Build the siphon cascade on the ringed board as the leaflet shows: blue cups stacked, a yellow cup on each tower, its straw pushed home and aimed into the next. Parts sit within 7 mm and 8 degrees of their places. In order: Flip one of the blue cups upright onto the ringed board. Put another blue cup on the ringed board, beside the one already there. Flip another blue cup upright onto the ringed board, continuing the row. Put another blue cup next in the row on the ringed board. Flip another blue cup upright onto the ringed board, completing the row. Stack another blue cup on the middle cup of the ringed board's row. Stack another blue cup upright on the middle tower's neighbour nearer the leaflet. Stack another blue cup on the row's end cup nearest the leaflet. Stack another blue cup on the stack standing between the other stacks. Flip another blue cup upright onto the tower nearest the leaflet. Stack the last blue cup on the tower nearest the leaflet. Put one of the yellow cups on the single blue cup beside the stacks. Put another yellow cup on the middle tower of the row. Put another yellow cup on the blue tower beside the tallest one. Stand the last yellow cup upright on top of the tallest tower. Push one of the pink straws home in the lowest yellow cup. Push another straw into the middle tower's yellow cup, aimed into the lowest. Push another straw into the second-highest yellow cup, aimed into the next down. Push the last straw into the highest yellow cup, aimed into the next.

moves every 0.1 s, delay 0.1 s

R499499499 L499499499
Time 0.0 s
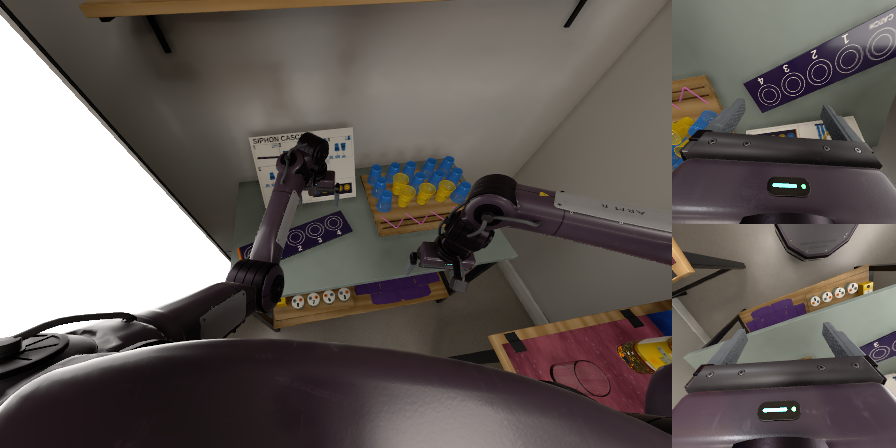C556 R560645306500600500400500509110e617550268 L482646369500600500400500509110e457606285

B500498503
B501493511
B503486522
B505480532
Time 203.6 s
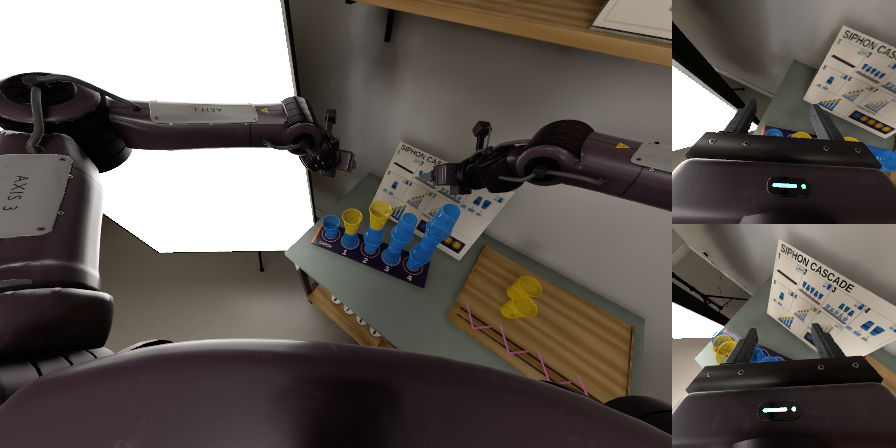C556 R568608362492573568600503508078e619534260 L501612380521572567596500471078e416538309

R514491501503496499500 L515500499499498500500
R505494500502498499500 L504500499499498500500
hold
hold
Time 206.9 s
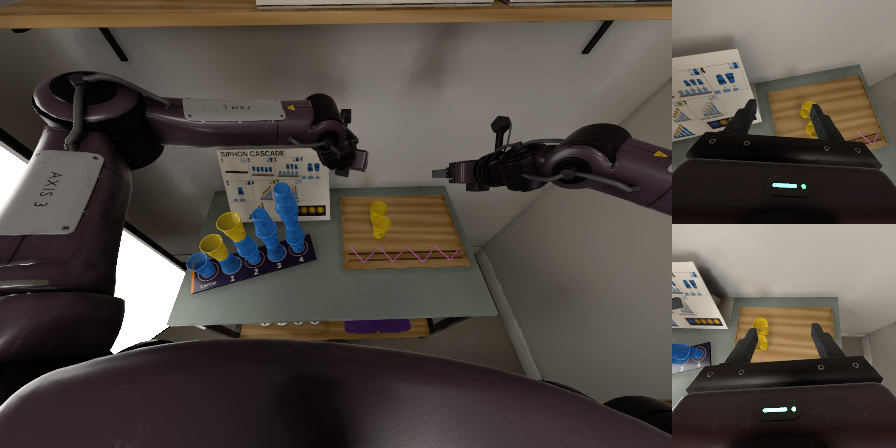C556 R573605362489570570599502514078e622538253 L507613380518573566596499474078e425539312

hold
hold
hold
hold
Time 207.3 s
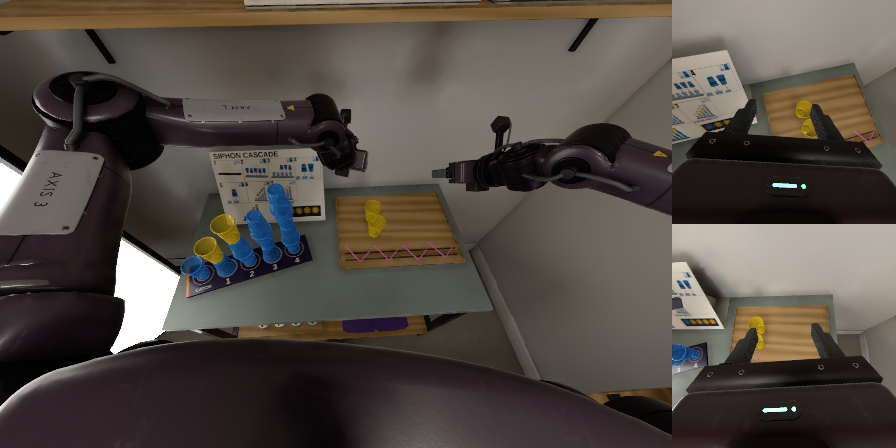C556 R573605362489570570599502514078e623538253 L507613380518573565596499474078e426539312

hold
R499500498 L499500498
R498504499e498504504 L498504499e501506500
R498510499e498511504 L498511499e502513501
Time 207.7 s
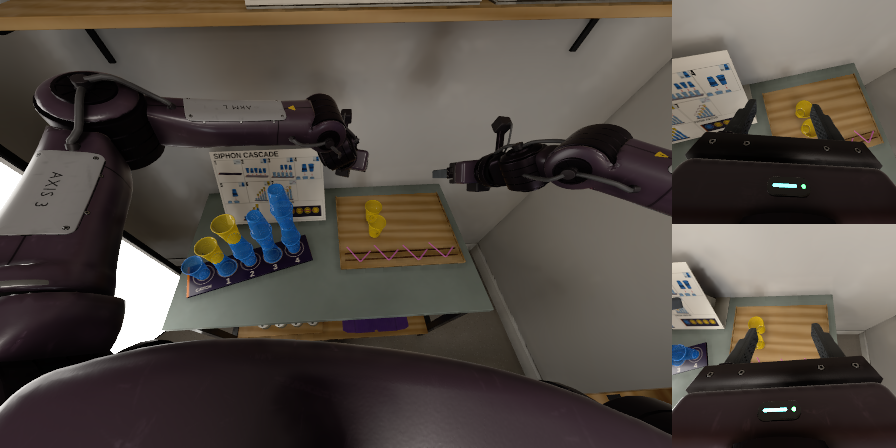C556 R574605362489570570599502514078e623538253 L508613380519573566596499473078e426539312

R499517499e499518503 L498517499e502519501
R499522499e499521504 L499522499e502523501
R499524499e499521504 L499524499e502524501
R499520499e499519504 L499520499e502521501
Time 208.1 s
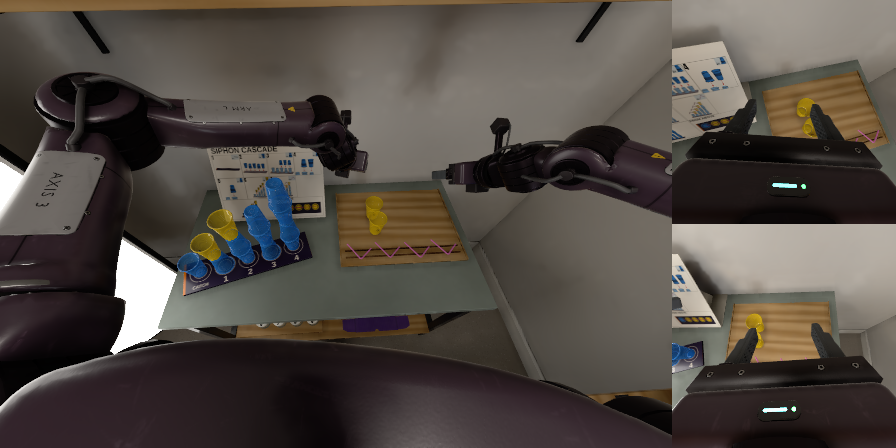C556 R574606362489570570599502514078e623538253 L508614380518573565596499474078e426539312

R499517498e499517503 L499517499e503519501
R499517498e499517503 L499517499e502519500
R499515499e498517503 L498516498e502518500
R499517499e498519503 L498518499e502520500
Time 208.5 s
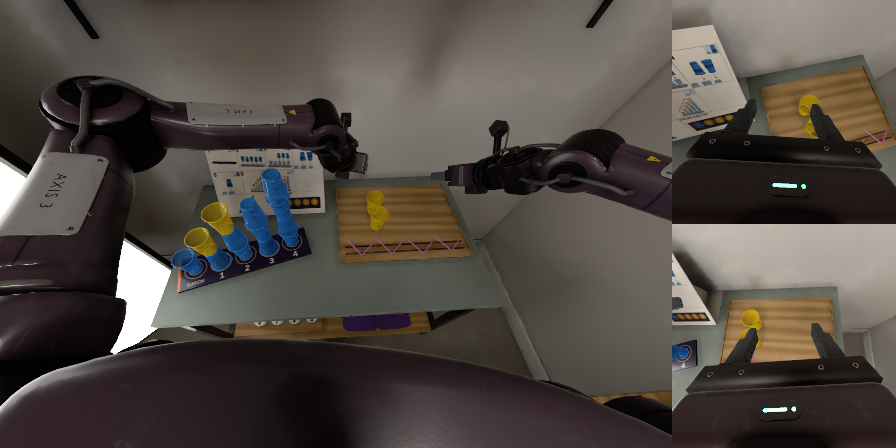C556 R574607362489570570599502514078e623539253 L508615380519573565596499473078e426540312

R498521499e499521504 L499521499e502524500
R499520499e499521503 L499520499e502523501
R499518499e499519503 L499518499e502521500
R499520498e499520503 L499519499e502522500
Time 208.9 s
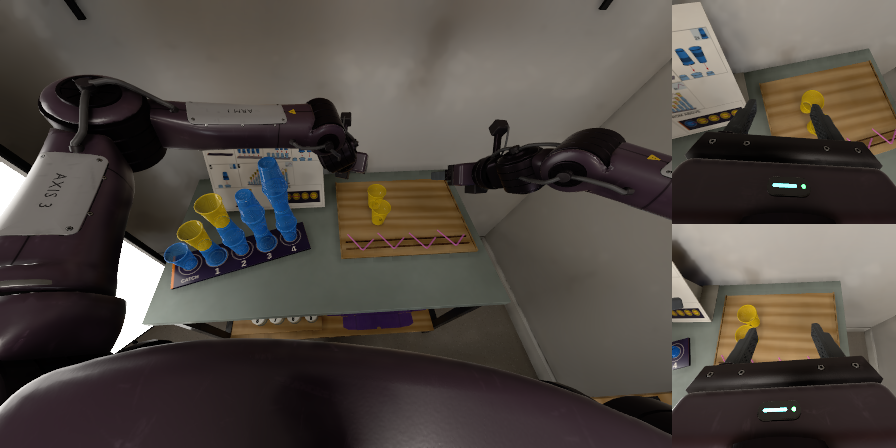C556 R574606363489570570599502514078e623538253 L508614380518573565596499473078e426540312

R499520499e499522503 L499520498e502523501
R499517499e499520503 L499517499e502520500
R499511499e499516502 L499512499e501516500
R498504499
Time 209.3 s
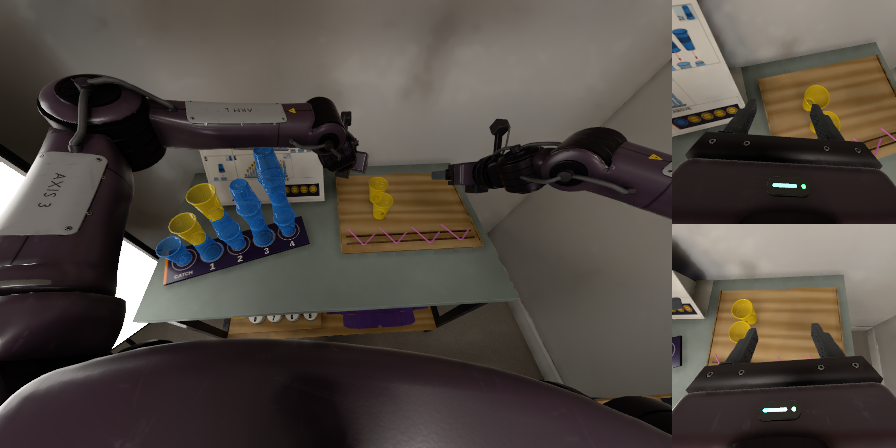C556 R574606363489570570599502514078e623538253 L508614381518573565596499474078e426539312

hold
hold
hold
hold
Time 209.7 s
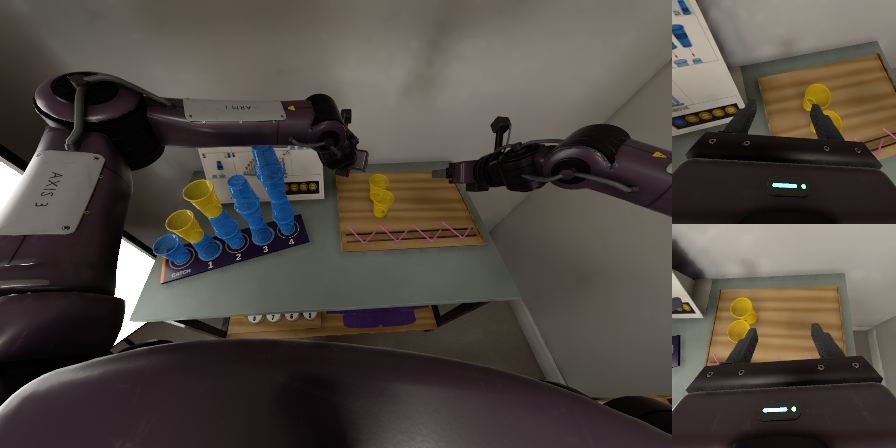C556 R573605363489570570599502514078e623538253 L508613380519573566596499473078e426539312

L505504498
L512508496
L523514494499499500500
L532519492
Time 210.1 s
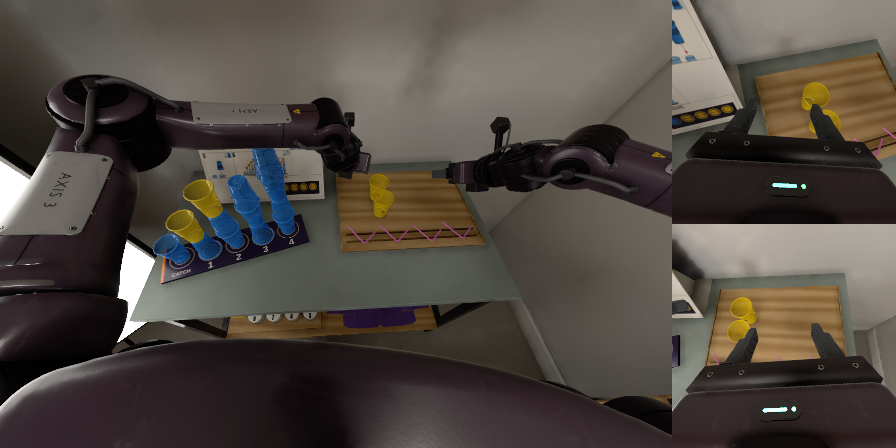C556 R573605363489570570599502514078e623538253 L511615380519573565596499473078e429540313

R500499499 L539525490
L541527490500499501500
L539526490
L533524490499499500500
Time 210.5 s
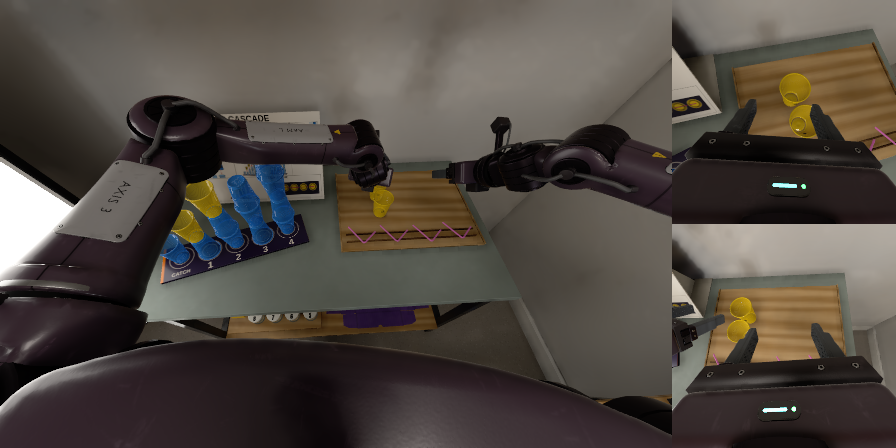C556 R574605363489570570599502514078e623538253 L527626377517574565597500475078e446548314

L519520494
L506515497
L499508499
hold
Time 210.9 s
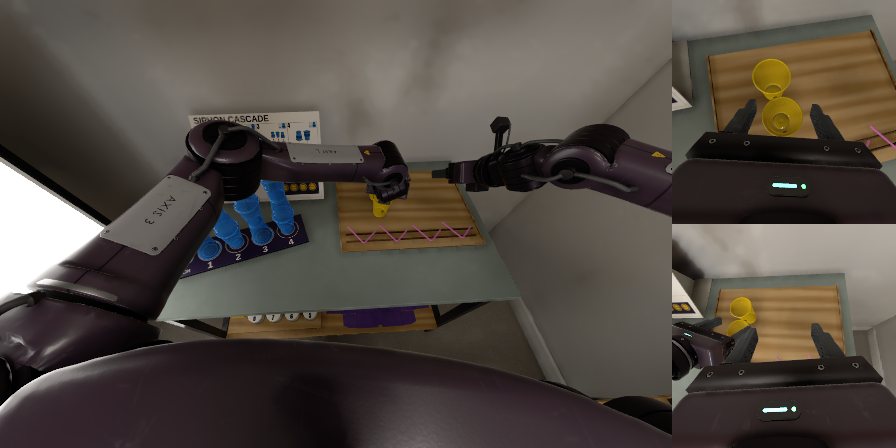C556 R573605363489570570599502514078e622538253 L536635374516575564597500476078e456554312

L499499498
hold
hold
L499502499
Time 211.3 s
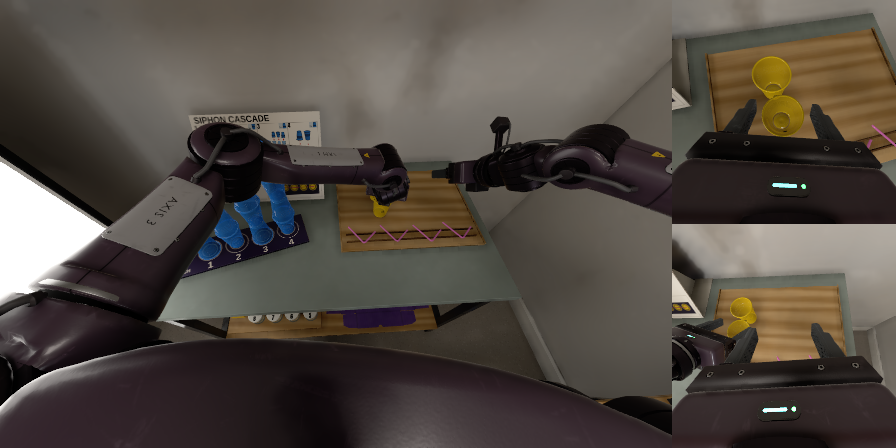C556 R573605363489570570599502514078e623538253 L537636374516575564597500476078e457555312

L499507499
L499512499
L498514499
L498513499
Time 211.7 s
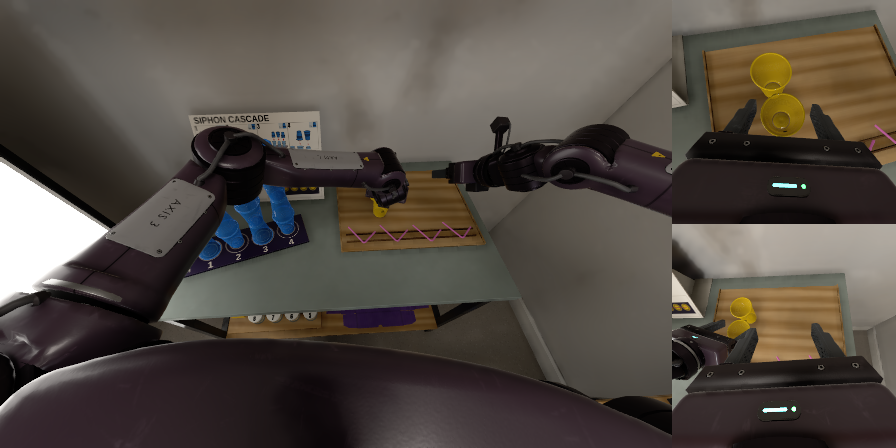C556 R573605363489570570599502514078e623538253 L537639374516575564597500476078e457556312

L499510499
L499506499
L499503499
hold
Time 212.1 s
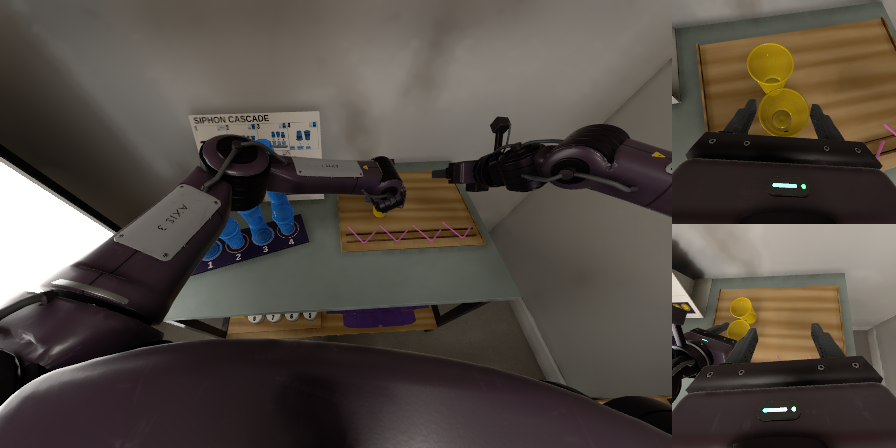C556 R573605363489570570599502514078e623538253 L537644374516575564597500476078e458559312

hold
L499499499500499500497
hold
hold
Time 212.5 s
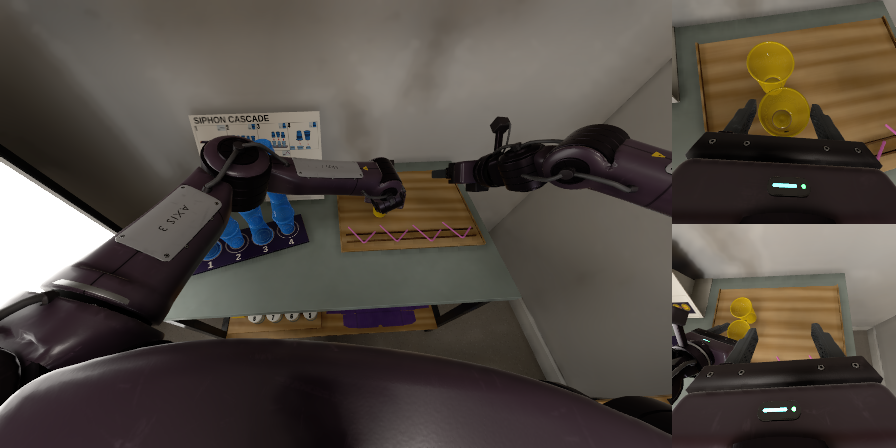C556 R573605363489570570599502514078e623538253 L537644374516575564597500476078e458559311

L499499499500500500496
hold
L499499499501500500497
hold
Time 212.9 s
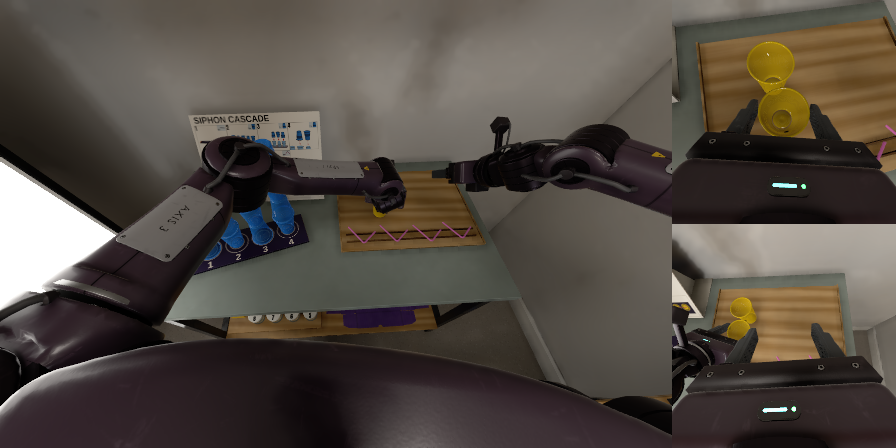C556 R573605363489570570599502514078e623538253 L537644374515575564597500477073e459559311

L499499498500500500497
hold
hold
L498499499500500500496
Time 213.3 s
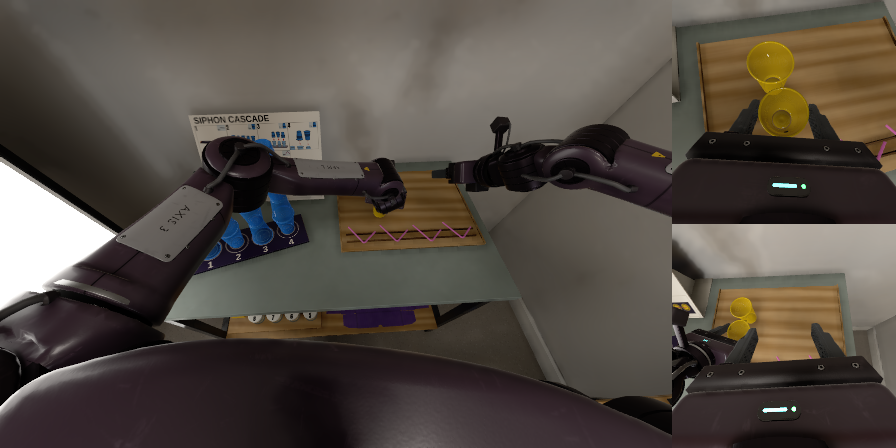C556 R573605363489570570599502514078e623538253 L537644374515575565597500477068e459559311

L498499499500500500509
L499499499500500500497
hold
L499499499
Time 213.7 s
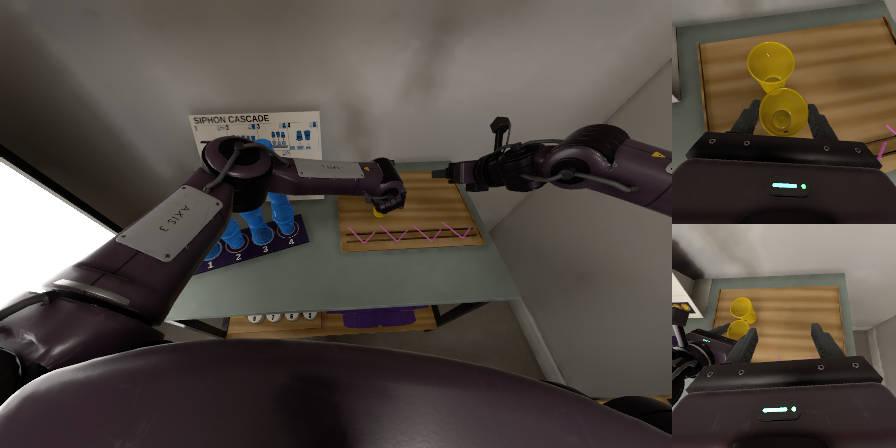C556 R573605363489570570599502514078e623538253 L537644374515575564597500477066e459559311

L499499499500500500496
L499499499500500500509
L499499499500500500497
hold
L499499499500500500496
L499499499500500500509
hold
L498499499500500499497
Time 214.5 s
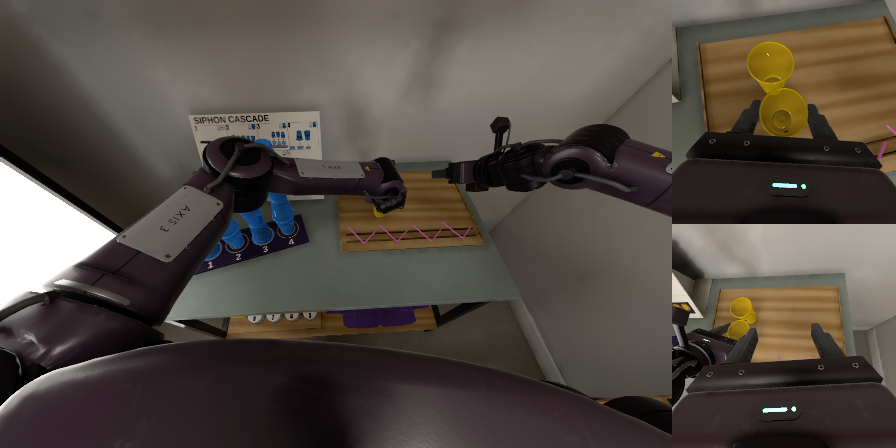C556 R573605363489570570599502514078e623538253 L537644374515575564597501477065e459559311

L498496499500500499496
L499492499500500500509
L499485499
L496479499500502501497
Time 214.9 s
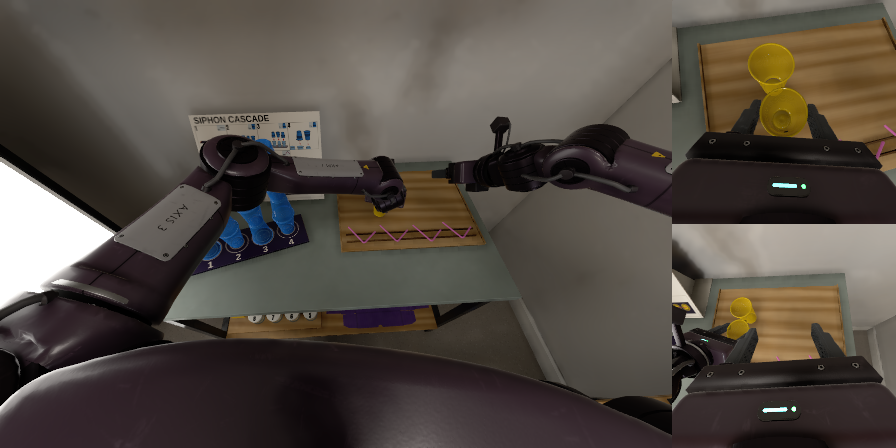C556 R573605363489570570599502514078e623538253 L537643374515575564597500477065e458559312

L479482500497510504496e477480507
L461490500494518507509e460476507
L449495502492522509509
L446495503492524509509
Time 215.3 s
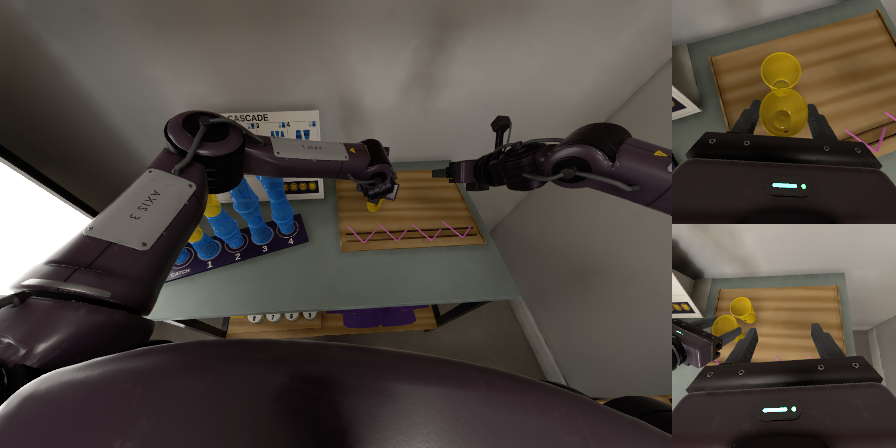C556 R573605363489570570599502514078e622538253 L528636374520579559593504463066e447550314

L449487504493523507497
L454476506495520505500
L458466508496517504500
L462461509496515503500
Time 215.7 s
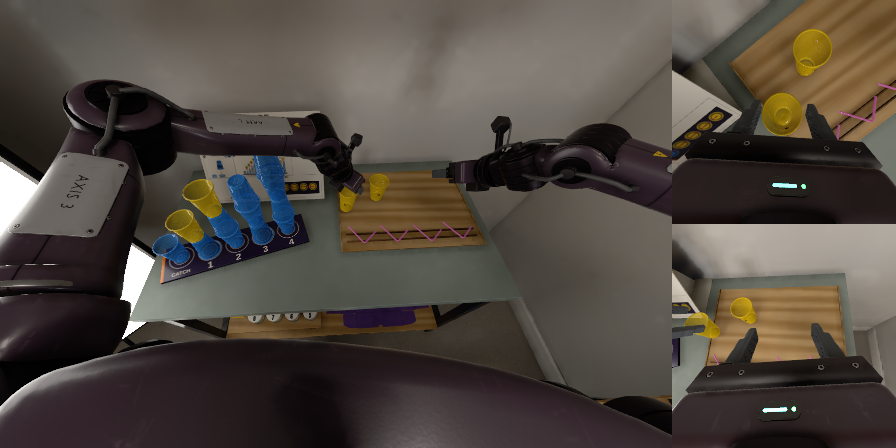C556 R574605362489570570599502514078e623538253 L507630377528586543575509434065e428540312

L465458510496513503497
L473465509498509502500
L487482504499504500497
hold
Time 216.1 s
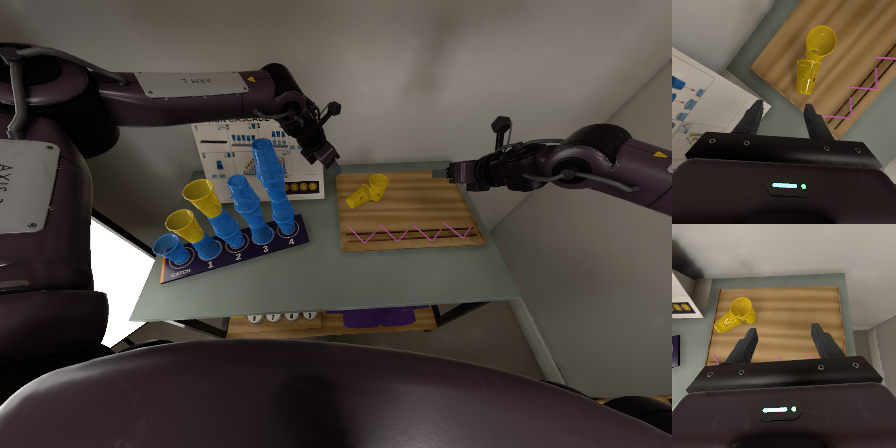C556 R574605363489570570599502514078e623538253 L493613381532589533560508420059e418531308

L499500499500500500497
hold
L499499499500500500497
hold
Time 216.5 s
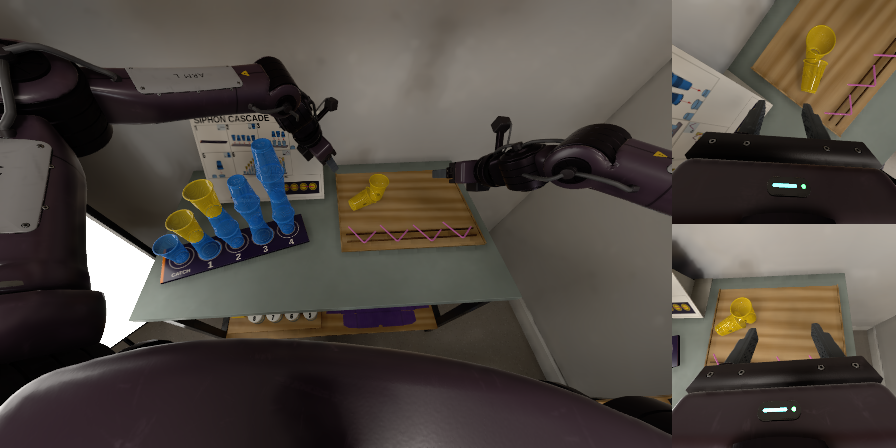C556 R574605363489570570599502514078e623538253 L492613381532589532559508420053e417530308

L499499499500500500497
hold
L499499499500500500497
hold
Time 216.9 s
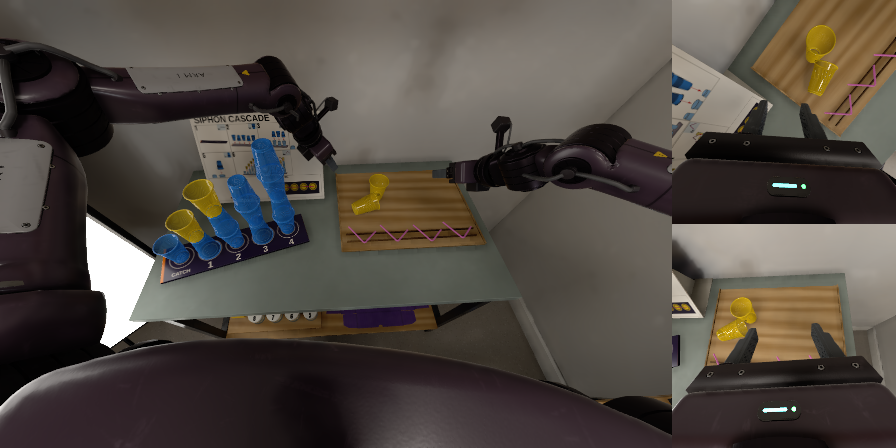C556 R574605363489570570599502514078e623538253 L492613381532589532559508420047e417530308

L499499498500500500497
hold
L499499499501500499497
hold
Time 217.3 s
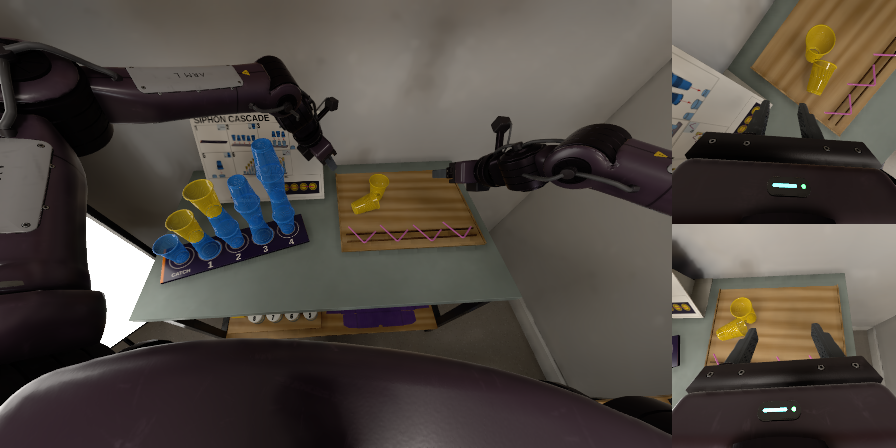C556 R574605363489570570599502514078e623538253 L492613381532589532559507420041e417530308

L499500499500500500497
hold
L499500499500500500497
hold
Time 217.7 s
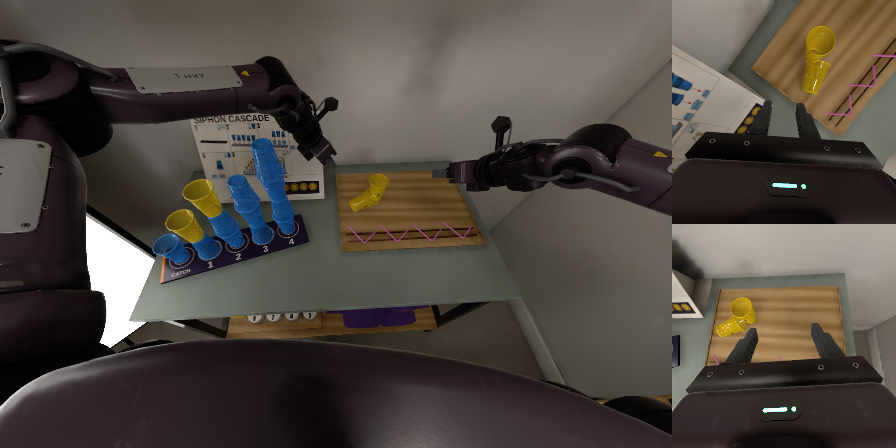C556 R574605363489570570599502514078e623538253 L492613381532589532559508420035e417530308

L499499499500500500497
hold
L499499498500500500497
hold
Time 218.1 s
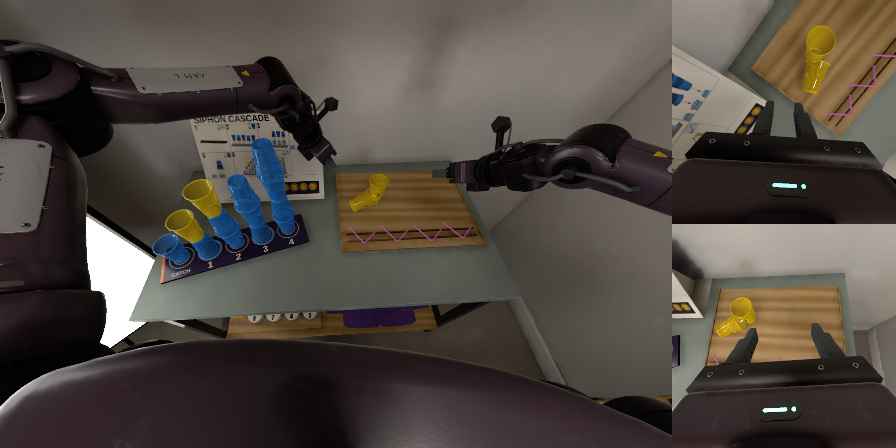C556 R574605363489570570599502514078e623538253 L492613381532589532559508420029e417530308

L499499499500500500497
hold
L499499499500500500497
hold
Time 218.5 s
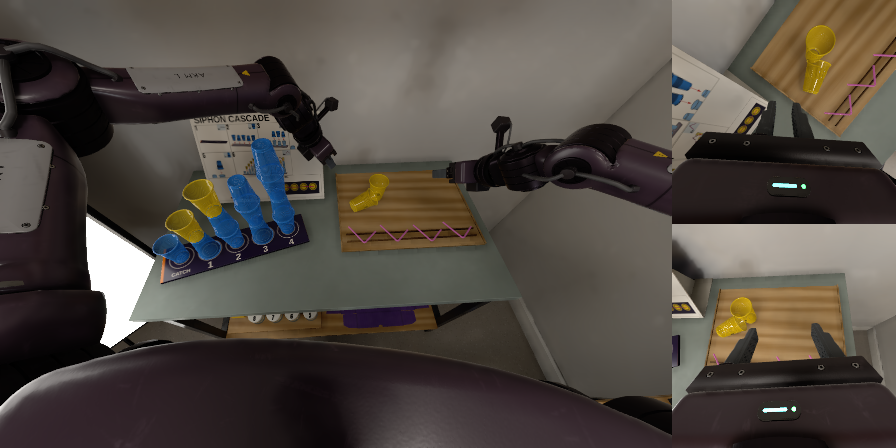C556 R574605363489570570599502514078e623538253 L492613381532589532559508420023e417530308

L499499499500500500497
hold
L499499499500500500497
hold
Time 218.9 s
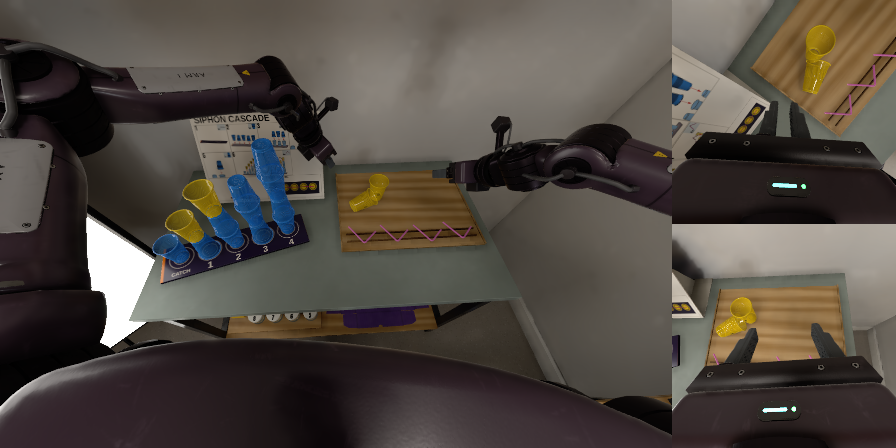C556 R574605363489570570599502514078e623538253 L492613381532589532559508420017e417530308

L499499499500500500497
hold
L499499498501500499497
hold
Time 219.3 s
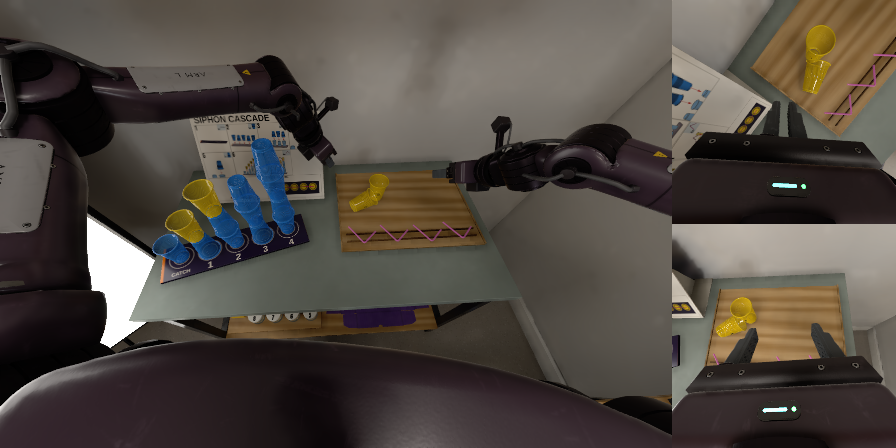C556 R574605363489570570599502514078e623538253 L492613381532589532559507420011e418530308

L498500499500500500497
hold
L501501500500500500540
L506504501500500500540
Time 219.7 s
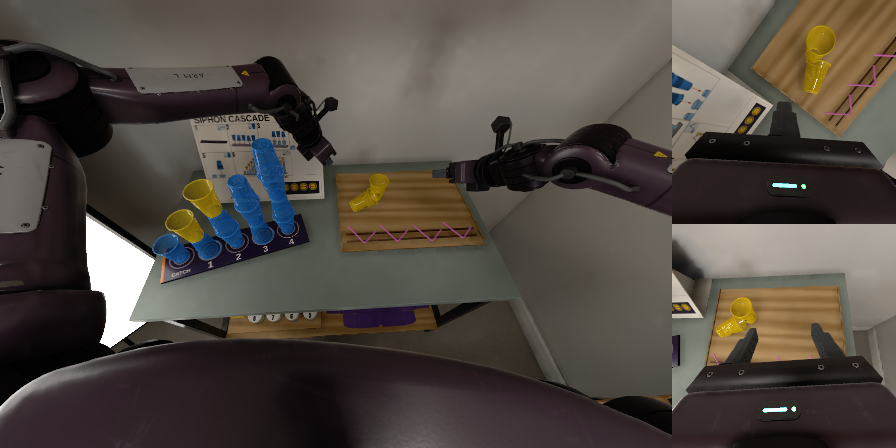C556 R574605363489570570599502514078e623538253 L492613381532589532559508420000e417531308

L513508504500498500540
L522513508501494499540
L531517511502491499540
L536519513502489498540
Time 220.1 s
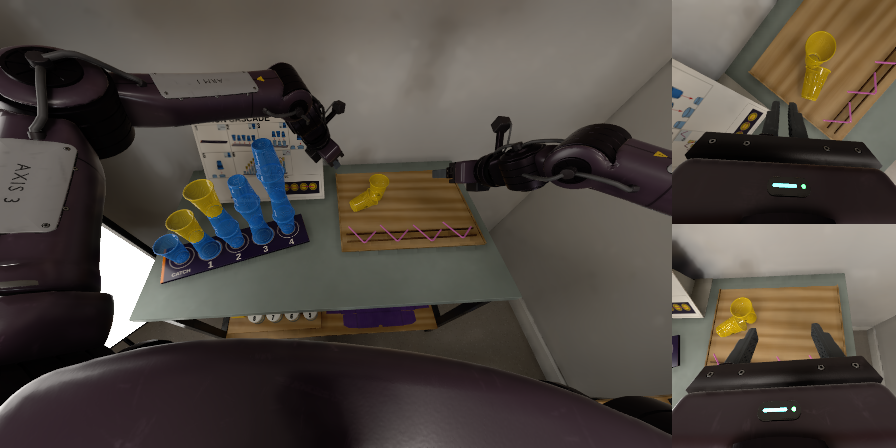C556 R574605363489570570599502514078e623538253 L498616384531589534562508422019e423533311

L538519513502485497540
L539518511503482496530
L540517509505479495500
L539515507506476494500
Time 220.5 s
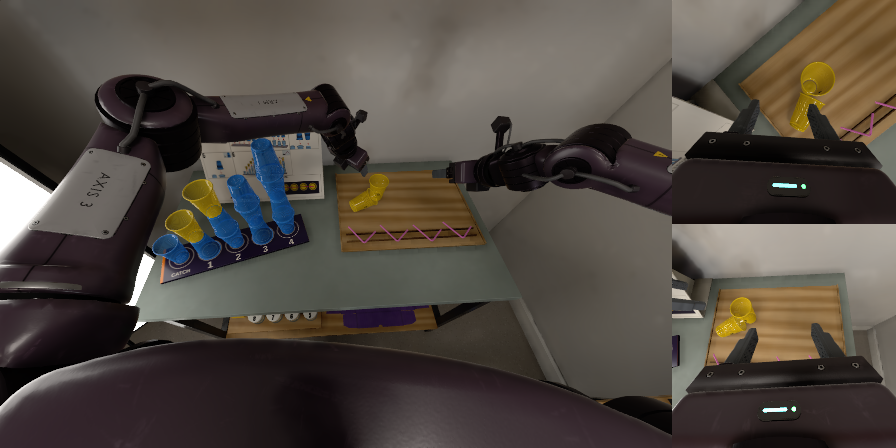C556 R574605362489570570599502514078e623538253 L515625390526587542578507438077e441542314

L537513505506475493500
L532511505506478493500
L524511503505483494500
L511510501504490497500
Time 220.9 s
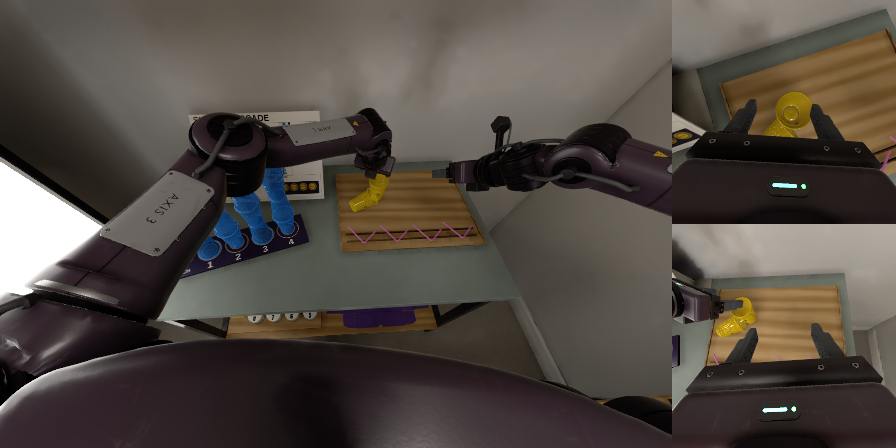C556 R573605362489570570599502514078e623538253 L531632393517581556595502468078e461552311

L502507499
L498503499501499499500
hold
hold
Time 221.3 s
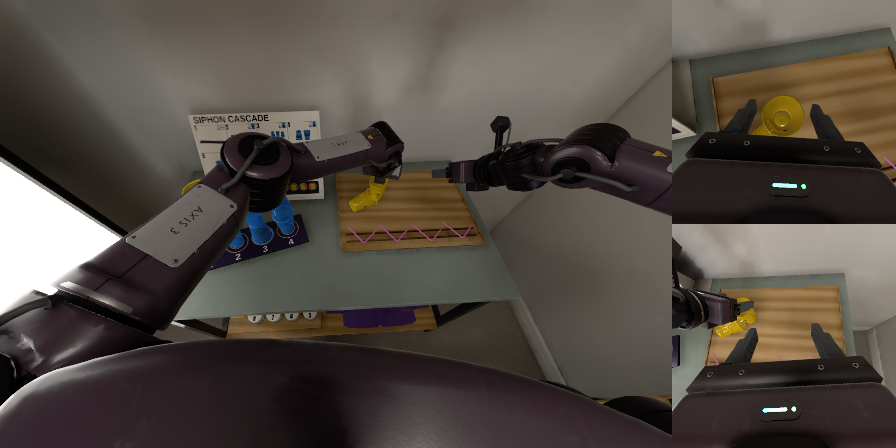C556 R573605363489570570599502514078e623538253 L535635393514578560597500477078e467556309

hold
L499502498
L499506498
L499510498
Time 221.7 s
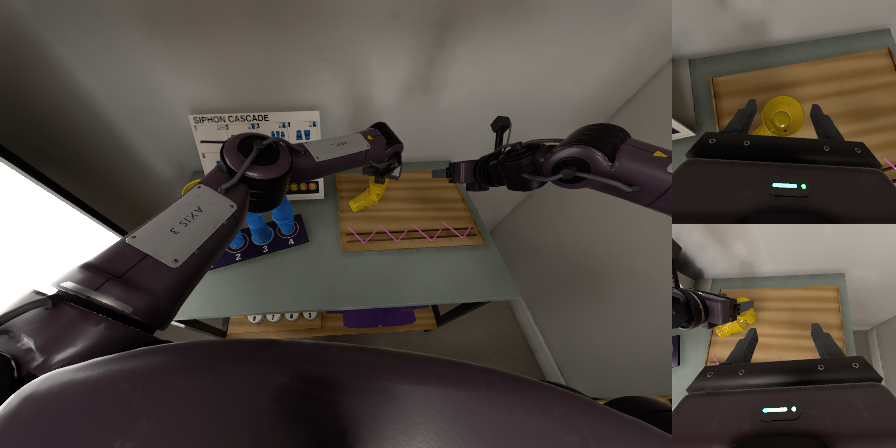C556 R573605363489570570599502514078e623538253 L535636394514578561597500477078e467557309

L499513498
L499513497
L498510498500500500500
L498505498
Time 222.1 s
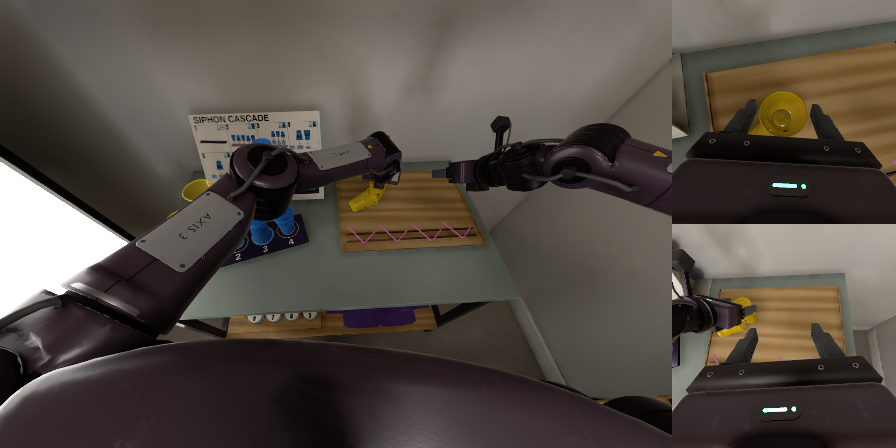C556 R573605363489570570599502514078e623538253 L535642393514578560597500477078e469560308

L498502498
L498501498
hold
hold
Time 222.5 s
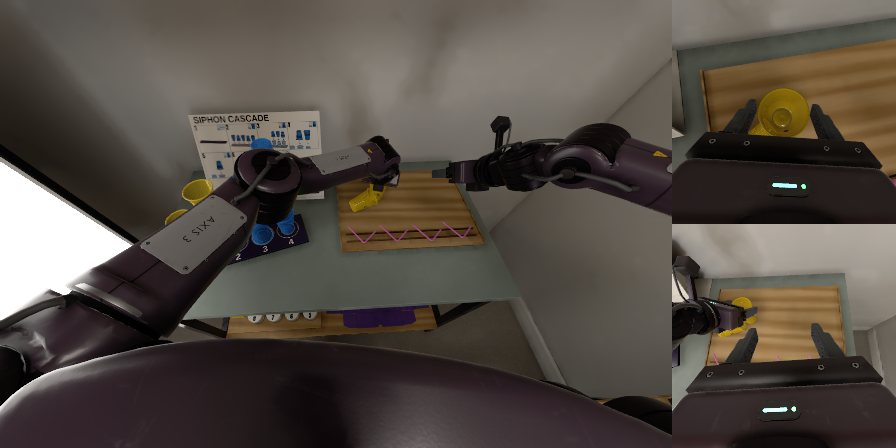C556 R573605363489570570599502514078e623538253 L535644393514579560597500477078e470562307

L498498498500500500497
L498498498500500500496
hold
L499499498500500500497
hold
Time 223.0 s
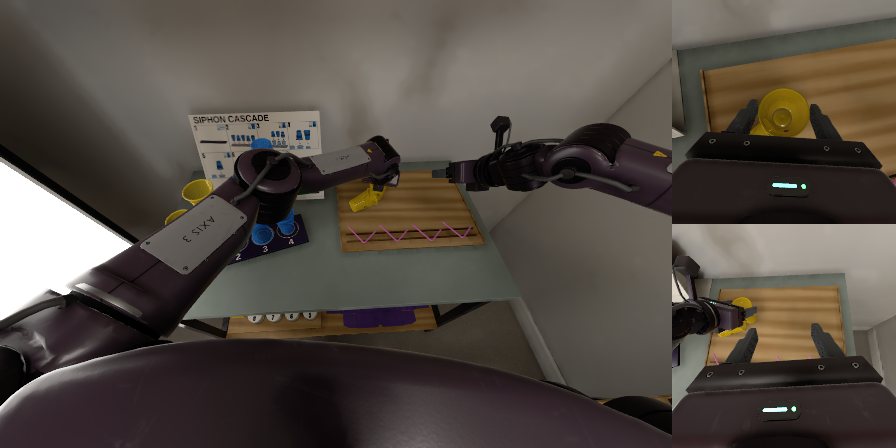C556 R573605363489570570599502514078e623538253 L535644393514579560597500477074e470562307

L498499498500500500497
hold
hold
hold
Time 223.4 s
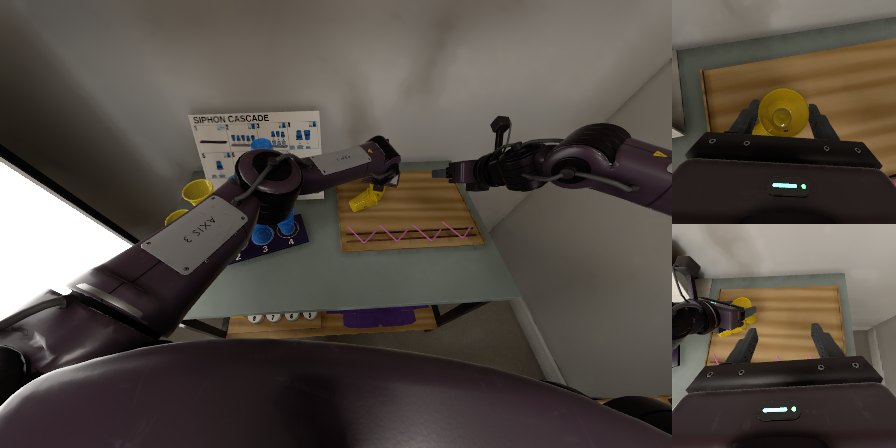C556 R573605363489570570599502514078e623538253 L535644393514579560597500477069e470562307

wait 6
L497499497
hold
L498499498
hold
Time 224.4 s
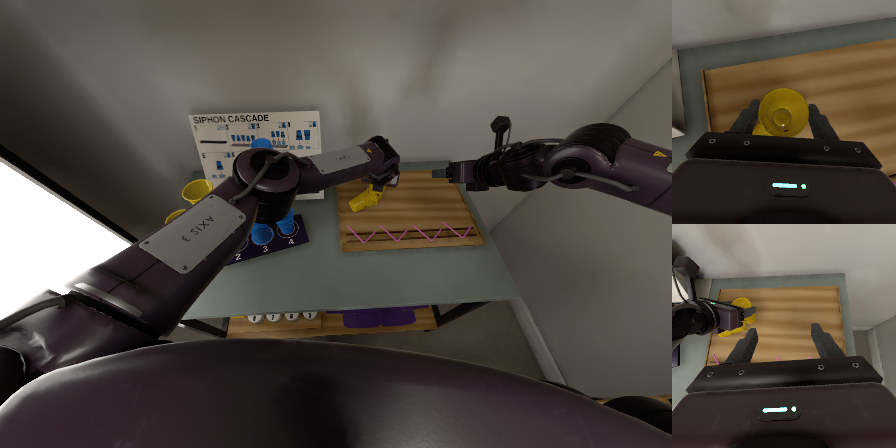C556 R573605363489570570599502514078e623538253 L535644393514579560597500477068e469562307

hold
L498496498
L498493498
L498485499
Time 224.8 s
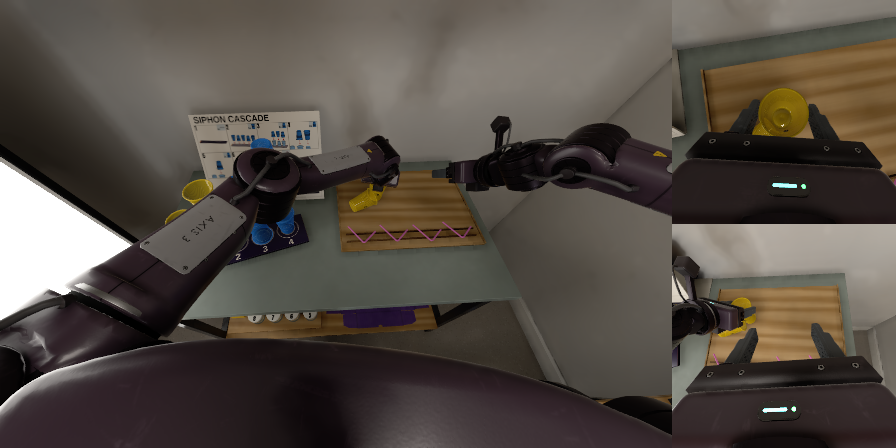C556 R573605363489570570599502514078e623538253 L535643393514579560597500477068e469561307

L498477499
L498466498
L496458498500501500500
L485457500498506502500
